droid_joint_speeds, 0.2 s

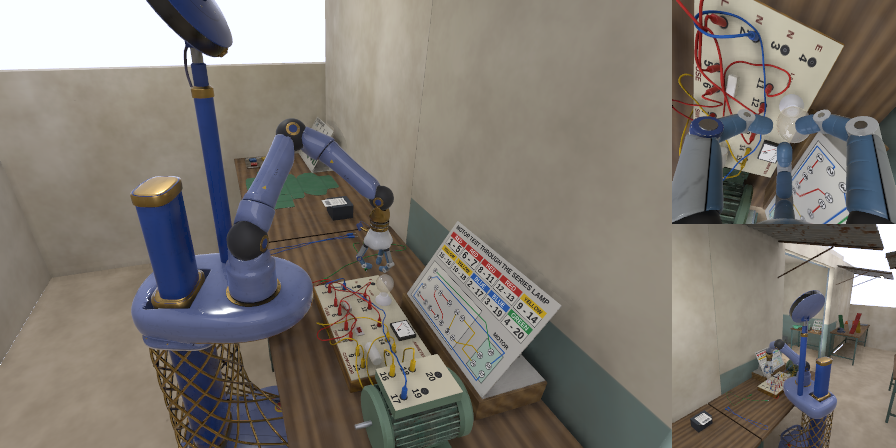R joints -74 44 -66 117 50 55 -30, 431 154 179, 0 -1 -100, 98 18 -1, 28, tips 0 -22 133, 19 11 133, -19 12 133. Torso joints 585. Base. Camera 338 -886 909, -4 88 -48, 100 4 1

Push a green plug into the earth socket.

[-0.17, 0.28, 0.38, -0.31, 0.15, -0.09, 0.36, 0.80, 0.000, 0.000, 0.000, 0.000, 0.000, 0.000, 0.000, 0.000, 0.000, 0.000, 0.000, 0.000, 0.00]
